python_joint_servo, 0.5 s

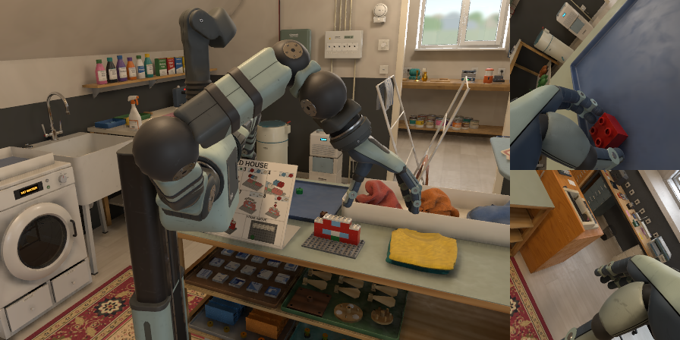R joints 170 59 50 103 84 -19 -53, 435 -355 442, 0 0 -100, 100 0 0, 81, tips 13 -10 103, 18 89 104, 3 90 105, -11 90 102. L joints 144 76 -70 67 -13 3 8, 93 794 25, -1 0 -100, -10 -99 0, 44, tips 13 -11 105, 20 -67 105, 5 -67 105, -8 -34 56. Torso joints 795. Base. Camera 311 -975 701, -12 94 -31, 99 12 -2
right.servo_j([2.961, 1.032, 0.872, 1.795, 1.460, -0.339, -0.920])
right.gripper.move(0.081)
right.move_thumb(0.013, -0.010, 0.103)
right.move_index(0.018, 0.089, 0.104)
right.move_middle(0.003, 0.090, 0.105)
right.move_ring(-0.011, 0.090, 0.102)
left.servo_j([2.515, 1.329, -1.225, 1.172, -0.231, 0.060, 0.141])
left.gripper.move(0.044)
left.move_thumb(0.013, -0.011, 0.105)
left.move_index(0.020, -0.067, 0.105)
left.move_middle(0.005, -0.067, 0.105)
left.move_ring(-0.008, -0.034, 0.056)
torso.move(0.795)
base.move(0.000, 0.000, 0.000)

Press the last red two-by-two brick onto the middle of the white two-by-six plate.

left.gripper.move(0.029)
left.move_thumb(0.013, -0.019, 0.105)
left.move_index(0.020, -0.059, 0.105)
left.move_middle(0.005, -0.060, 0.105)
left.move_ring(-0.008, -0.033, 0.055)
